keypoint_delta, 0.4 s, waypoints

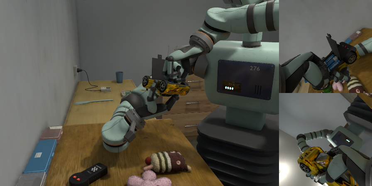R 74 160 635, 29 -95 -11, 89 22 40, 55, tips 11 4 104, 16 72 105, 1 72 105. L 90 156 633, -16 98 -8, 90 18 39, 0, tips 14 -33 89, 16 -41 90, 6 -38 53. Camera 397, 0 27 96, 100 0 0

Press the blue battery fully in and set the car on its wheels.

R501498500513502505486495494t506552484i501464490m501478494 L498506503500500500500500500t502493497i501506497m500500500
